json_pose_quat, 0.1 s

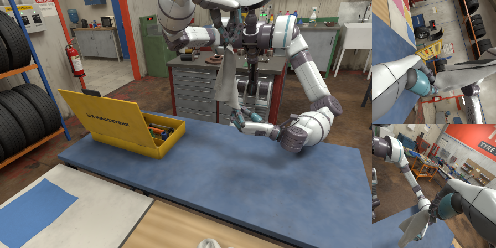R 743 53 521, -12 17 -98, -52 83 21, 0, tips 20 51 154, 31 66 155, 6 61 155. L 710 93 223, -60 -73 34, -72 67 17, 0, tips 20 -48 155, 31 -63 155, 6 -63 154. Base. Camera 1564 294 668, -76 -41 -51, -44 89 -7
{"right": {"position": [0.743, 0.053, 0.521], "rotation": [0.033, 0.277, -0.955, -0.099], "gripper": 0.000, "thumb": [0.020, 0.051, 0.154], "index": [0.031, 0.066, 0.155], "middle": [0.006, 0.061, 0.155]}, "left": {"position": [0.710, 0.093, 0.223], "rotation": [0.767, 0.292, -0.497, 0.282], "gripper": 0.000, "thumb": [0.020, -0.048, 0.155], "index": [0.031, -0.063, 0.155], "middle": [0.006, -0.063, 0.154]}, "base": [0.000, 0.000, 0.000]}

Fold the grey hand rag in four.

{"right": {"position": [0.744, 0.051, 0.519], "rotation": [0.034, 0.268, -0.957, -0.105], "thumb": [0.023, 0.072, 0.146], "index": [0.029, 0.052, 0.150], "middle": [0.007, 0.054, 0.152]}, "left": {"position": [0.710, 0.094, 0.224], "rotation": [0.764, 0.298, -0.500, 0.278], "thumb": [0.023, -0.070, 0.147], "index": [0.029, -0.049, 0.149], "middle": [0.007, -0.058, 0.152]}}
